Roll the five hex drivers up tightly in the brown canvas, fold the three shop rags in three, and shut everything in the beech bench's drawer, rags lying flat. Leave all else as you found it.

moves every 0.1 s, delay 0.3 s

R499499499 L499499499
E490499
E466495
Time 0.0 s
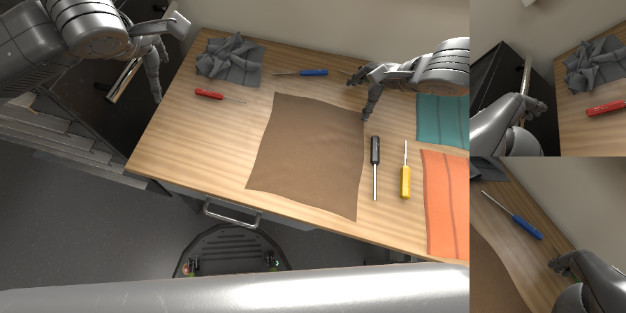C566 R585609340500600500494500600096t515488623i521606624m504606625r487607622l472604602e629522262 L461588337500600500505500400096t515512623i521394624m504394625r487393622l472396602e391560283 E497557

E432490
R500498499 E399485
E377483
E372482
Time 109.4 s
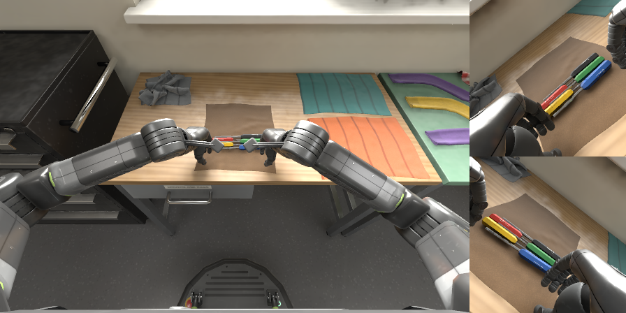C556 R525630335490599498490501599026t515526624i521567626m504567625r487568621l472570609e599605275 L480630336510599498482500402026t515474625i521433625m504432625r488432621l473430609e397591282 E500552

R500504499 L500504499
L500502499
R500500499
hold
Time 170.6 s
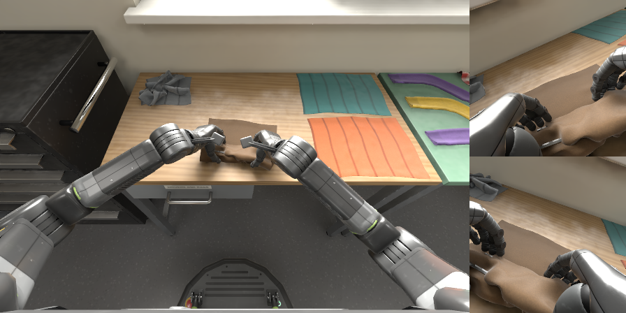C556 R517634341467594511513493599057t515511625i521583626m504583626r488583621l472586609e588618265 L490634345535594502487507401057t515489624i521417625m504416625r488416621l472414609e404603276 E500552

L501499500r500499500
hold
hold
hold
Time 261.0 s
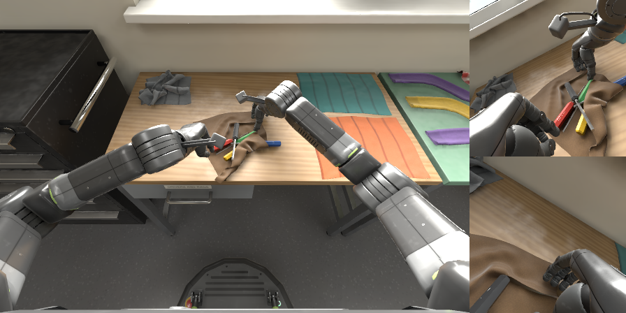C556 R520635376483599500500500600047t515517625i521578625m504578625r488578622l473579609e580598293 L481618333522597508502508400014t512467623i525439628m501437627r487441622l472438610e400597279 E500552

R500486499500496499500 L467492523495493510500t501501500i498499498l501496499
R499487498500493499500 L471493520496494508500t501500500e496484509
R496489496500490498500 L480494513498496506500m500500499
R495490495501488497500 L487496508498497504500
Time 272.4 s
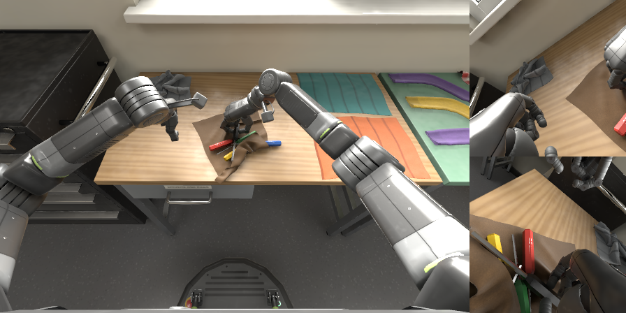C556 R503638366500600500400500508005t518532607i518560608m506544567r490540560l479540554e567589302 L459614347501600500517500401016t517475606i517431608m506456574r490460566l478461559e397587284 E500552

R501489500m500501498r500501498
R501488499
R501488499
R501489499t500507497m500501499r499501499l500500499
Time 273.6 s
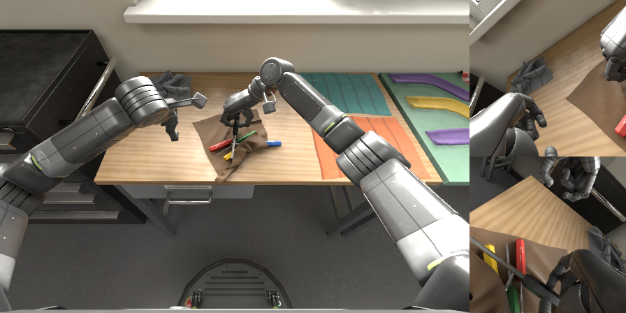C556 R503630366500600500400500508006t518532607i518560608m506545563r490543556l478541551e569586303 L459614347501600500517500401016t517475606i517431608m506456574r490460566l478461559e397587284 E500552

R518487506500507500500e514493501
R524485509500510500500
R528485510500512500500
R531488511500513500500
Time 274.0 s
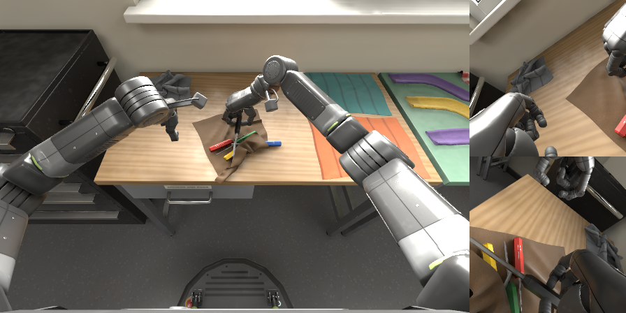C556 R506627367500600500401500513006t518532607i518560608m506545563r490543556l478541551e573585303 L459614347501600500517500401016t517475606i517431608m506456574r490460566l478461559e397587284 E500552

R533493511500513500500
R535498510500513500500
R538501510500514500500 L501499500
R539502511500514500500 L504500500500499500500
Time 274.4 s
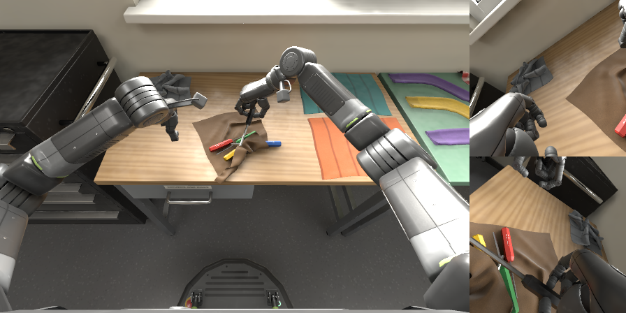C556 R518622372500600500405500530006t518532607i518560608m506545563r490543556l478541551e581583301 L459614347501600500517500401016t517475606i517431608m506456574r490460566l478461559e397587284 E500552

R538502511500514500500 L509501500501498500500
R537503510500514499500 L515502501501496501500
R537502510501514499500 L522504502500494501500
R536503510501513500500 L529505503500492500500
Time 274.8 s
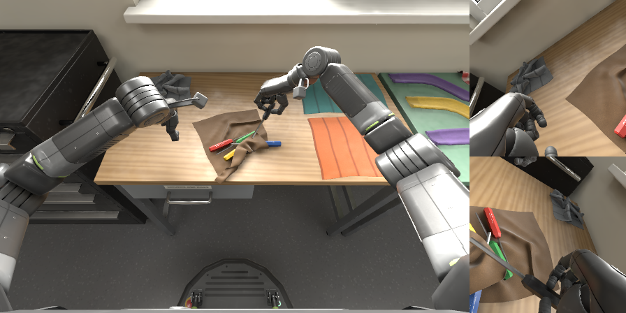C556 R534623377500600500413500549006t518532607i518560608m506545563r490543556l478541551e589584298 L460614348501600500518500402016t517475606i517431608m506456574r490460566l478461559e399588285 E500552

R531505509500511500500 L533506504500491500500
R524508507500509500500 L534507504500490500500
R516511504500506500500 L533507504500490500500
R508514501 L532508503500491500500
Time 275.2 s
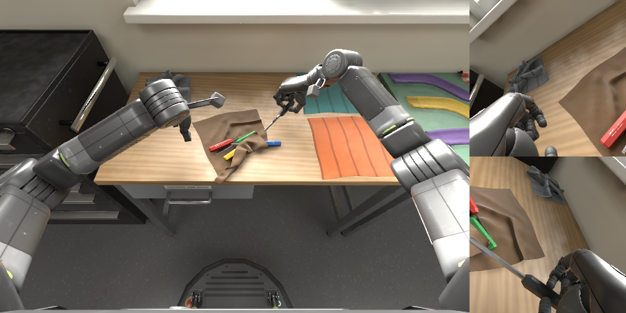C556 R549625382500600500424500565006t518532607i518560608m506545563r490543556l478541551e594584295 L470616349500600500527500404016t517475606i517431608m506456574r490460566l478461559e411591291 E500552

R502515499500501499500e500503499 L531508503500491500500e536502511
R499515499 L525509502501493501500e529501508
R500514499 L518510502501495501500
R499512499501500500500 L510512500500497500500
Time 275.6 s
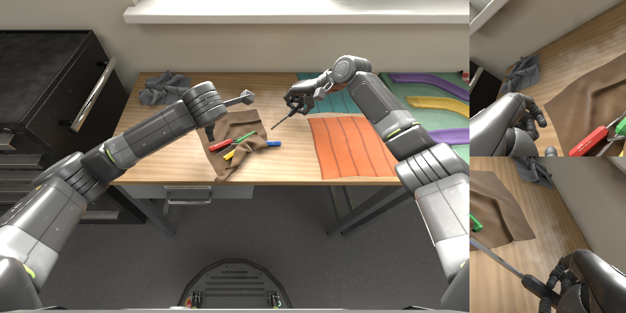C556 R555630383500600499429500570006t518532607i518560608m506545563r490543556l478541551e594585294 L484620351500600500540500408016t517475606i517431608m506456574r490460566l478461559e427594297 E500552

R499509499 L504514500500498499500
R499507499 L501513499
R498504499500500500500 L499512499
R498502499 L499508499
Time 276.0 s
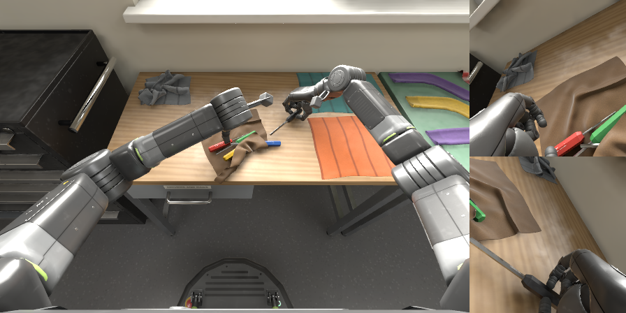C556 R555636383500600500429500571006t518532607i518560608m506545563r490543556l478541551e593587293 L491625352499600500546500411016t517475606i517431608m506456574r490460566l478461559e433595297 E500552

R499500499 L499505499
hold
hold
hold
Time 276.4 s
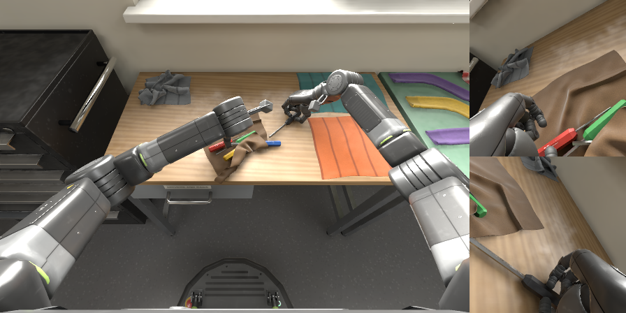C556 R555639383500600500429500571006t518532607i518560608m506545563r490543556l478541551e593588293 L492630352500600500547500412016t517475606i517431608m506456574r490460566l478461559e433597296 E500552

hold
hold
R498499499 L498499499
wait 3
L499501500
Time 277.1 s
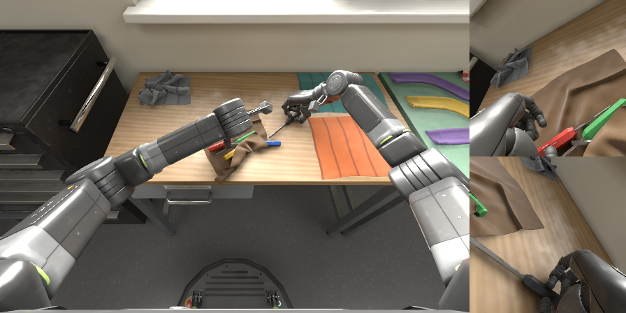C556 R554639383500600500429500571006t518532607i518560608m506545563r490543556l478541551e593588293 L491630352500600500547500412016t517475606i517431608m506456574r490460566l478461559e433597296 E500552

Rt500506497i501493497 L499504500
R499500499t500502499i500498499 L499508499
Rt500499500i500501500 L500511499
Rt500498500 L499512499
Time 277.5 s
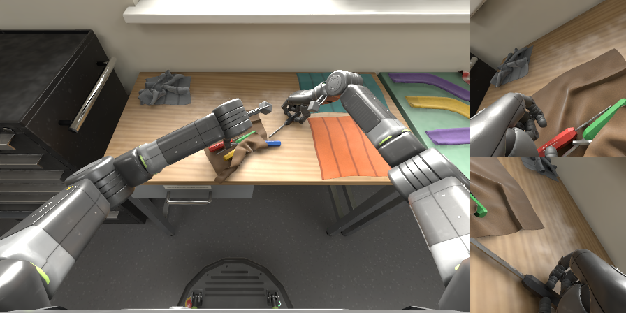C556 R554639383500600500429500571006t518532607i518560608m506545563r490543556l478541551e593588293 L491631352500600500547500412016t517475606i517431608m506456574r490460566l478461559e433597296 E500552

Rt500497500i500502500 L499511500
Rt500497501i500503500 L498508501
Rt499495500i499506500m500499502r500499501l500499501 L498505502
Rt499497500m500499505r500499504l501498503 L497502503
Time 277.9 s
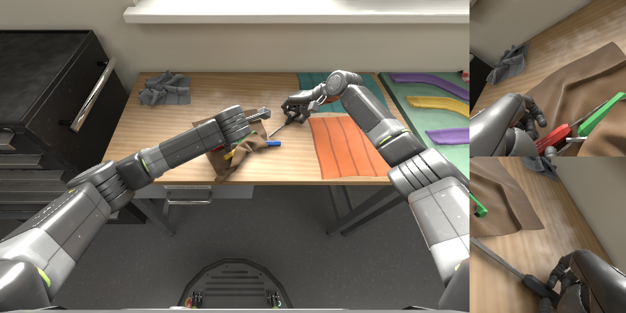C556 R554639383500600500429500571009t518530607i518561608m506545563r490543556l478541551e592588293 L491636352500600500547500412016t517475606i517431608m506456574r490460566l478461559e433599294 E500552

Rt499500500i499502500m500500506l501498505 L497500504
R500496499t500501500m500500506 L497499504
R499494499m500500505r500499505 L497500503
R499489499m500499505l500500502 L498501501
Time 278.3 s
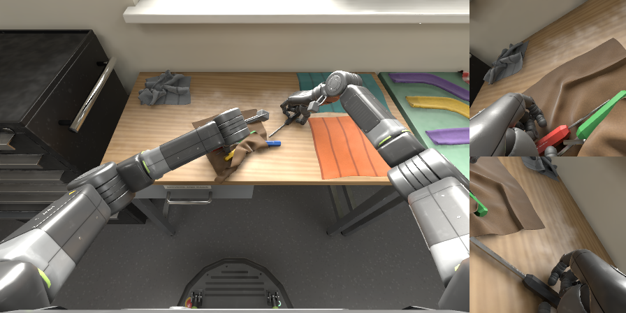C556 R554639383500600500429500571015t517526607i517567608m506544566r490541559l478540553e592588293 L490638353500600500547500412016t517475606i517431608m506456574r490460566l478461559e433600294 E500552

R499485499r500499503 L499501499
R499482500r500500502l500500502
R499483499
R499483499l501500502
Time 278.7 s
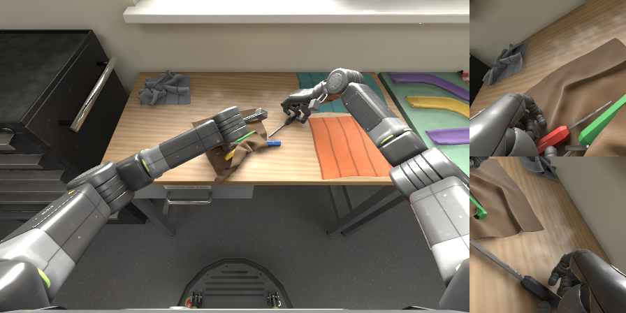C556 R554636383500600500429500571013t517527607i517567608m506544573r490540564l478539557e593587293 L490639355500600500547500412016t517475606i517431608m506456574r490460566l478461559e433600294 E500552

R500483499500501500500t500498500i500503500
R500484496500504500500
R501486492500507500500
R501488487500511500500
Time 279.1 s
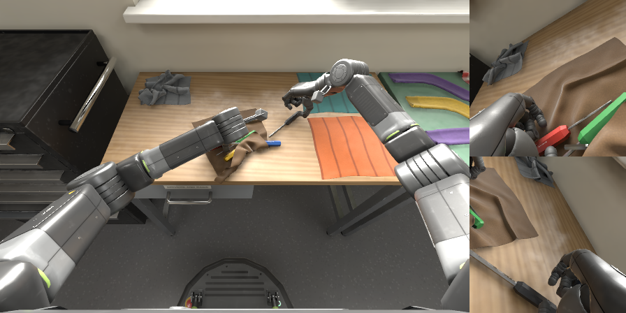C556 R554629383500600500430500571014t517527607i517567608m506544574r490540566l479539559e595584294 L490639355500600500547500412016t517475606i517431608m506456574r490460566l478461559e432600294 E500552

R502489484500514500500
R502490483500515500500
R502491484500515500500
R501492487500513500500 L499500500
